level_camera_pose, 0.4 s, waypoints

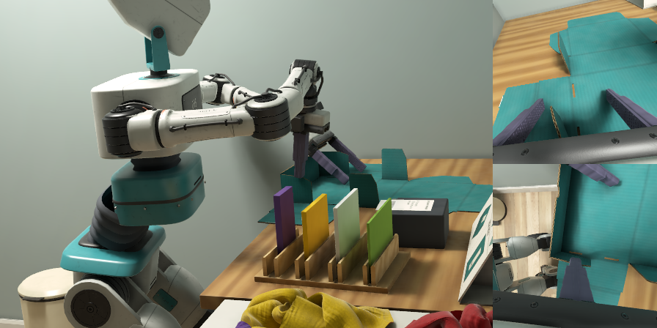R 97 465 1865, -10 98 14, 88 16 -44, 0. L 257 532 2077, 66 66 -34, -46 0 -89, 128. Base. Camera 552, -2 23 97, 100 8 0
R524616716490598514588516456000 L564633769566566466454500411128 B500500500

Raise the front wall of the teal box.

R523618717488598514588517456000 L563639770569565468455504411128
